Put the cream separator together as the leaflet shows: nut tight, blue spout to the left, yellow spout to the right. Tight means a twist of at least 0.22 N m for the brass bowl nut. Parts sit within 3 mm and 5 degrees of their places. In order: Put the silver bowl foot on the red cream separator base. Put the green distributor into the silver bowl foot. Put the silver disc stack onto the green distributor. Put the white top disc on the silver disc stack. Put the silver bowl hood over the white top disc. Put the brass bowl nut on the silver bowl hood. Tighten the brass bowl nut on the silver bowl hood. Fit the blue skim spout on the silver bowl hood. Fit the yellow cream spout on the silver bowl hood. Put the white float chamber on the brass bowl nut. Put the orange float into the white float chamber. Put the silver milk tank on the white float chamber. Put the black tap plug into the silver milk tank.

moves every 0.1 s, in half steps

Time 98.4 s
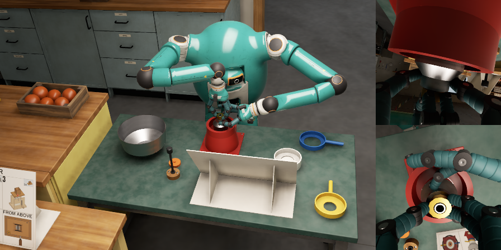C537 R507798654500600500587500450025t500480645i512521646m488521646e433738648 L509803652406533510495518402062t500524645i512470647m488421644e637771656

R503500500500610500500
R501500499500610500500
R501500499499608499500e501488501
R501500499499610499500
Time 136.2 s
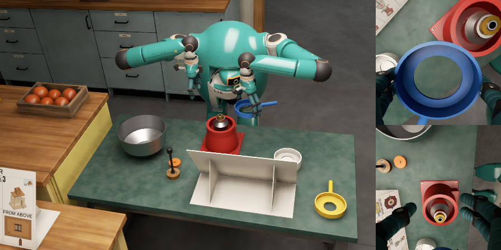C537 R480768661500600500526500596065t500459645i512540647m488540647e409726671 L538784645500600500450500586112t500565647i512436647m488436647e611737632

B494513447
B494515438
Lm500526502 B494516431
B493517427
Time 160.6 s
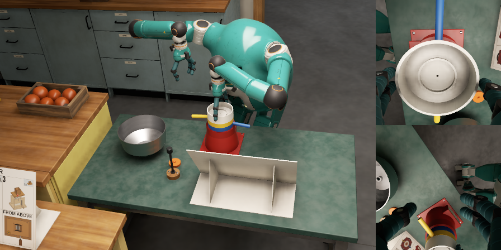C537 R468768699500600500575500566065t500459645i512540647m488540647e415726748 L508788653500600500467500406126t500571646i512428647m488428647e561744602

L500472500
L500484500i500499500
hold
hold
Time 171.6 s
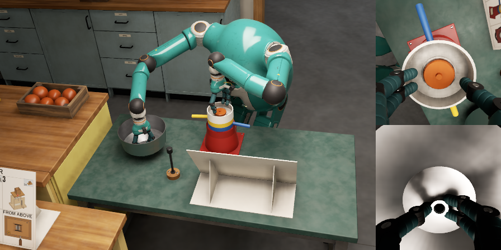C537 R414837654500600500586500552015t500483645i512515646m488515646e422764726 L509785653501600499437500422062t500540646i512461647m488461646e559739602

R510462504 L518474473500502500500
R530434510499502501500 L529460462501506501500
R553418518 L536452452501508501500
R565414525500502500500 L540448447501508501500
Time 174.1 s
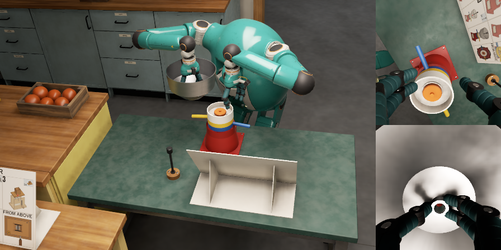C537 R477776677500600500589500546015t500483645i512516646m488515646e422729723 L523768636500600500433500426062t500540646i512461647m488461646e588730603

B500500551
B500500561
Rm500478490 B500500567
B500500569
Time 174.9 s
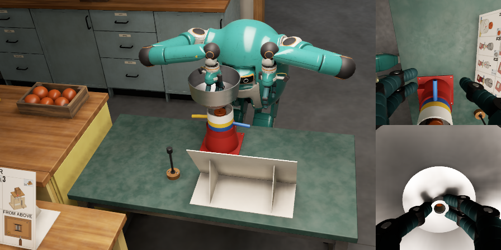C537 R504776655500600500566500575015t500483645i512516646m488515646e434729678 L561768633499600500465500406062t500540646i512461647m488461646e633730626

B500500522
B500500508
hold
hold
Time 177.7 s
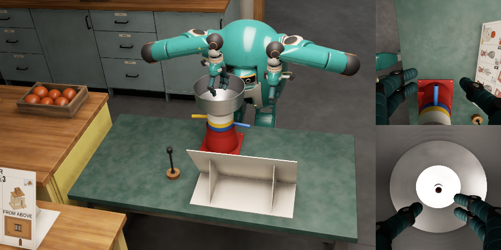C537 R507761653502600501563498578046t500468645i512531647m488531647e438720676 L565768634500600500468500405062t500540646i512461647m488461646e637730629

R469426475e496450524
R450450457e489464531
R433466443e483466534
R424488437e483488523
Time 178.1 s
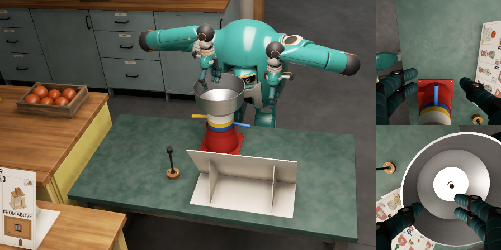C537 R497749644502600502563497578047t500468645i512531647m488531647e435711682 L565768634500600500468500405062t500540646i512461647m488461646e637731629

R423492433
R423508433499500501500e490504507
R423516433e494500506
R423516436497500503500e497508497
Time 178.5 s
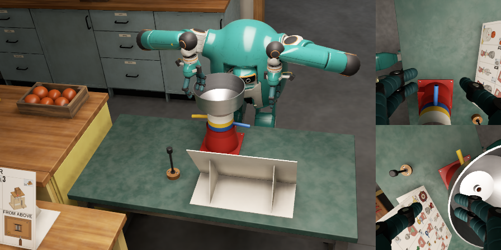C537 R480750629502600502563497578047t500468645i512531647m488531647e433711684 L565768634500600500468500405062t500540646i512461647m488461646e637730629

R424524437e497520492
R427536437e498522490
R430548440
R437554444
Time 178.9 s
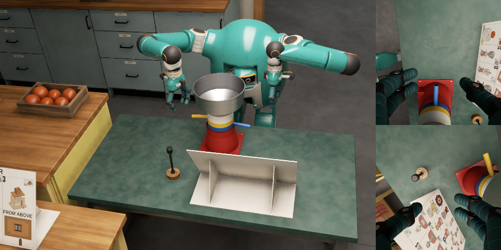C537 R463757616501600501563498578047t500468645i512531647m488531647e433716681 L565768634499600500468500405062t500540646i512461647m488461646e637730629

R443568450
R451580458497502503500
R463588466
R473592476
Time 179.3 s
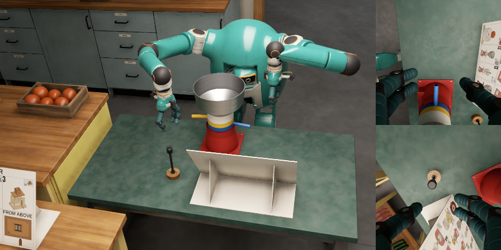C537 R452774606500600500563499578047t500468645i512531647m488531647e433726677 L565768634500600500468500405062t500540646i512461647m488461646e637730629

R484590485e494538494
R491574492e493534499
R497550497
R500526500
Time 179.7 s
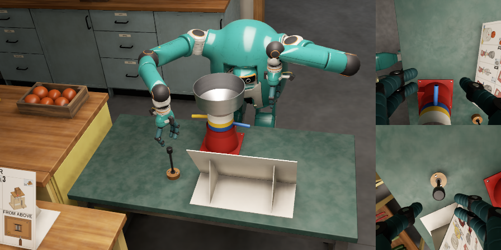C537 R450791604500600500563500578047t500468645i512531647m488531647e432734676 L565768634500600500468500405062t500540646i512461647m488461646e637730629

hold
hold
hold
R497518500t500503500i500496500m500496500
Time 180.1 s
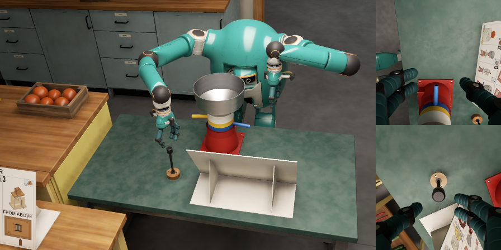C537 R450792604500600500563500578047t500468645i512531647m488531647e432734677 L565768634499600500468500405062t500540646i512461647m488461646e637730629

R497536500t500504500i500495500m500495500
R497546500i500495500m500495500
R497546500t500504500i500495500m500495500
R500540500t500504500i500495500m500495500
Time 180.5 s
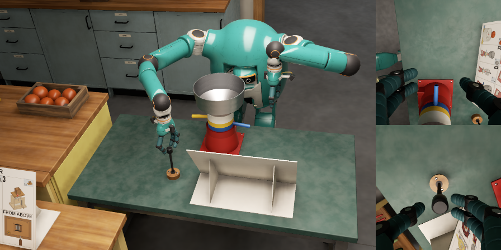C537 R449801604500600500563500578038t500471645i512526647m488526647e431739677 L565768634500600500468500405062t500540646i512461647m488461646e637730629

R500526500t500504500i500495500m500495500
R500512500t500504500i500495500m500495500
Rt500504500i500495500m500495500
Rt500504500i500495500m500495500
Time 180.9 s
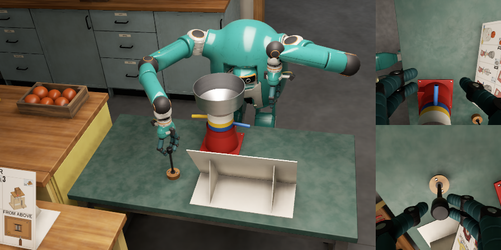C537 R449804604500600500563500578026t500477645i512520647m488520647e431741676 L565768634499600500468500405062t500540646i512461647m488461646e637730629

Rt500504500i500495500m500495500
Rt500504501i500495500m500495500
Rt500504501i500495500m500495500
Rt500499500i500498500m500498500
Rt500509496i500493497m500493497
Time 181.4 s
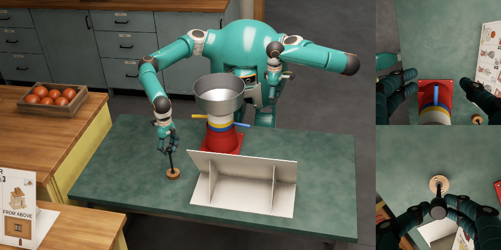C537 R449804604500600500563500578020t500479646i512516647m488516647e431741676 L565768634499600500468500405062t500540646i512461647m488461646e637730629

R500498500t500519491i500486494m500486494
R500482500t500527487i500481491m500480491
R500460500t500525488m500481492
R501432501i500481492
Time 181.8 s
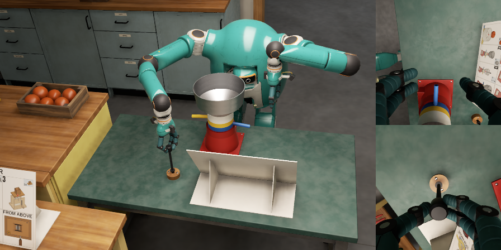C537 R449800604500600500563500578016t500482644i512514646m488515646e431739677 L565768634500600500468500405062t500540646i512461647m488461646e637730629

R501412501e506454503
R503400503500502500500m500480491e510448498
R504396504500504500500e511448503
R506396506500504500500
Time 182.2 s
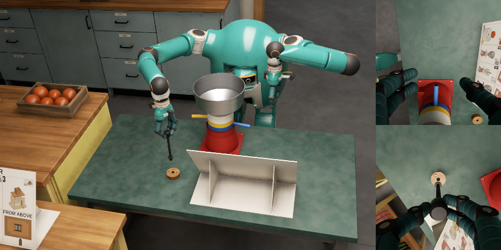C537 R450782605500600500564500577016t500482644i512514646m488515646e433728677 L565768634500600500468500405062t500540646i512461647m488461646e637730629

R507394507501504501500
R513396510
R516396513500504500500
R517398514e525446503
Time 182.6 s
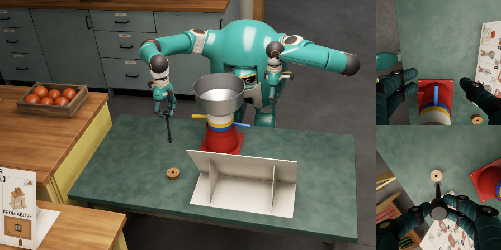C537 R452756607500600500566500575016t500482644i512514646m488515646e437718677 L565768634500600500468500405062t500540646i512461647m488461646e637730629

R519400518500504500500e533436507
R526400522501506499500e537430511
R533406527e538432515
R540404534499504501500e536424526
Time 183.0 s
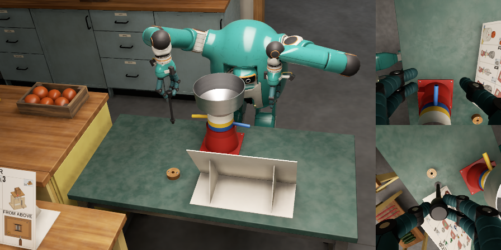C537 R457736611501600500569500572016t500482644i512514646m488515646e445703679 L565768634500600500468500405062t500540646i512461647m488461646e637730629

R544418541501506501500e531438528
R554428548e521454527
R564440552500504500500e510464527
R570460560500506500500e499470530
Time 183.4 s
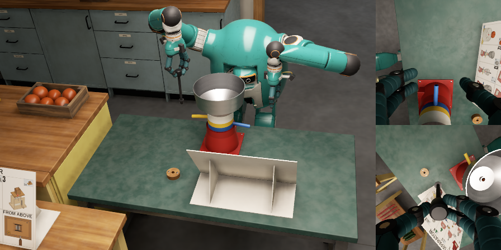C537 R470717621500600500572500570016t500482644i512514646m488515646e449692685 L565768634500600500468500405062t500540646i512461647m488461646e637730629

R576476566e495474531
R579490568500504500500e493478530
R580498567500504500500e497480525
R580504567501504499500e500482523
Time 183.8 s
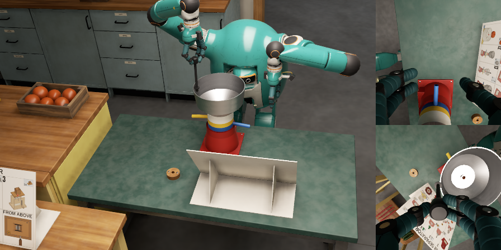C537 R487714636499600499574501567016t500482644i512514646m488515646e448686692 L565768634499600500468500405062t500540646i512461647m488461646e637730629

R580512567e502488513
R576524563501502499500e500494506
R567538557501502499500e500498503
R547554541501502499500e493504501
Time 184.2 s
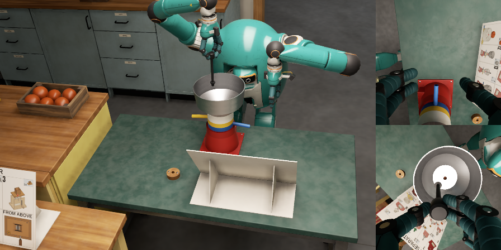C537 R504719650500600500575500566016t500482644i512514646m488515646e449684694 L565768634499600500468500405062t500540646i512461647m488461646e637730629

R527572521e487514496
R510586507e480522492
R500592500e477528486
R499574499e483522489
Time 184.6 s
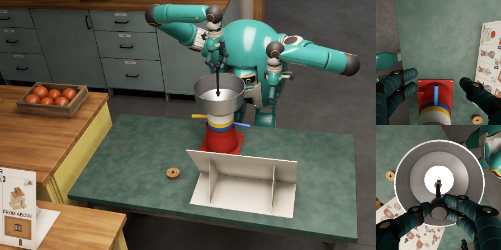C537 R507737653500600500575500566016t500482644i512514646m488515646e445689693 L565768634499600500468500405062t500540646i512461647m488461646e637730629

R500554500
R500528500
hold
hold
hold
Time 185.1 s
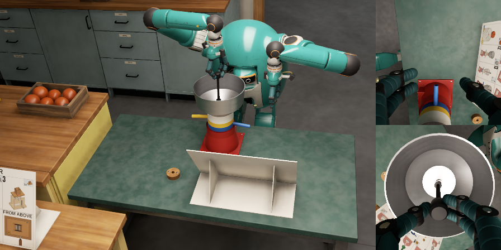C537 R507745653500600500575500566016t500482644i512514646m488515646e443691691 L565768634499600500468500405062t500540646i512461647m488461646e637730629

R500500500
R501504499
R504508499499500499500
R504512499500500497500
R501512499
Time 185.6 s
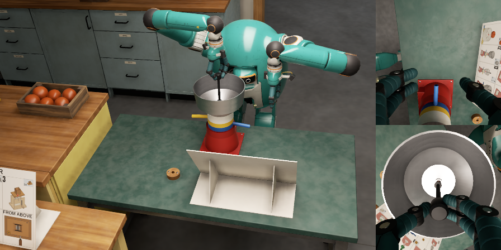C537 R508746653501600500575499566016t500482644i512514646m488515646e443692691 L565768634499600500468500405062t500540646i512461647m488461646e637730629

R500514500
R500520500
R500526500
R500526500
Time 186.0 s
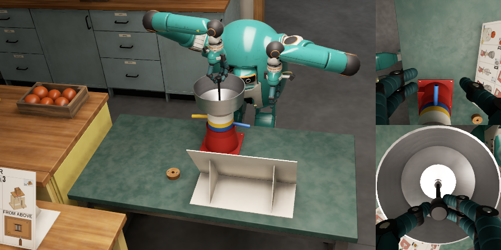C537 R508751653501600500575499566016t500482644i512514646m488515646e442693690 L565768634500600500468500405062t500540646i512461647m488461646e637730629

R500518500
hold
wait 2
Rt500512495i500490496m500489496
Rt500499500i500499500m500499500
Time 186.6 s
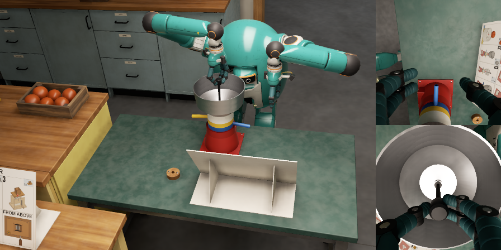C537 R508753653502600500575499566016t500481644i512514646m488515646e442694689 L565768634500600500468500405062t500540646i512461647m488461646e637730629

R500500500t500499500i500501500m500501500
R500496500t500498500i500503500m500503500
R500480500t500498500i500504500m500504500e504488507
R497460503t500492500i500511500m500511500e506482514
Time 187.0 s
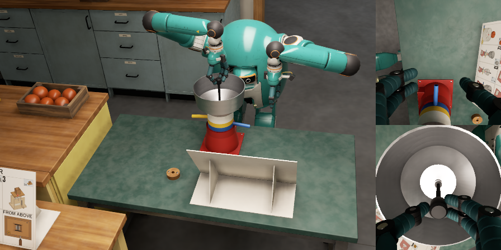C537 R508750653502600500575499566023t500478645i512518646m488518646e442693690 L565768634499600500468500405062t500540646i512461647m488461646e637730629

R479452510t500482500i500519500m500518500e489486526
R455454517t500477501i500524500m500523500e471496536
R425460528t500484501e452502554
R406472536i500511500e437514567
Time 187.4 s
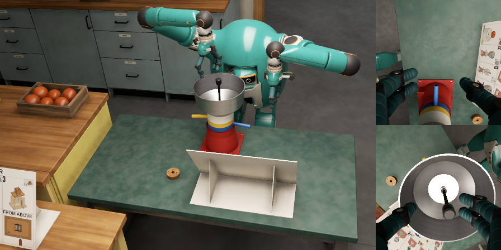C537 R496740658502600500575499566066t500457646i512540646m488540647e436692698 L565768634499600500468500405062t500540646i512461647m488461646e637730629

R399480541t500498500e434522573
R397486539e439528574
R397492539e446534576
R397494539e451536575
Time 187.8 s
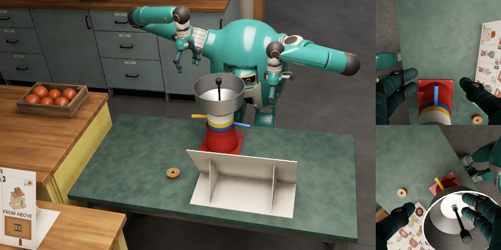C537 R473738667502600500575499566069t500456646i512543646m488542646e422698715 L565768634499600500468500405062t500540646i512461647m488461646e637730629

R399498538e458538574
R404504538e465538570
R427516529e475534554
R452518517
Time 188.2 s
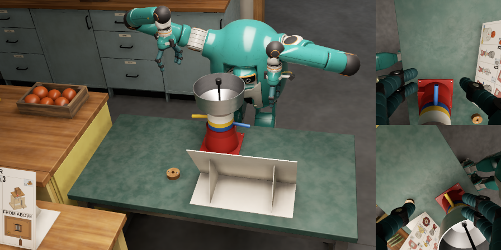C537 R455739674502600500575499566069t500456646i512543646m488542646e415706730 L565768634499600500468500405062t500540646i512461647m488461646e637730629

R479514507
hold
hold
R500500500
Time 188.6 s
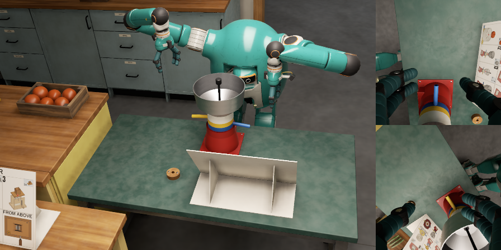C537 R453741674501600500575499566069t500456646i512543646m488542646e414708733 L565768634499600500468500405062t500540646i512461647m488461646e637730629

hold
hold
hold
hold
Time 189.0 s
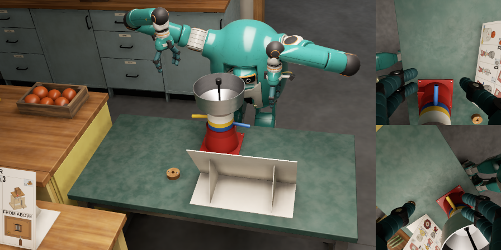C537 R453741675501600500575499566069t500456646i512543646m488542646e414708733 L565768634500600500468500405062t500540646i512461647m488461646e637730629

hold
hold
hold
hold
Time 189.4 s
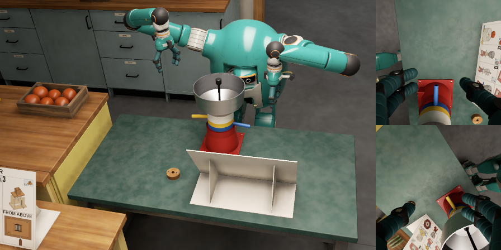C537 R453741675501600500575499566069t500456646i512543646m488542646e414708733 L565768634500600500468500405062t500540646i512461647m488461646e637730629

done
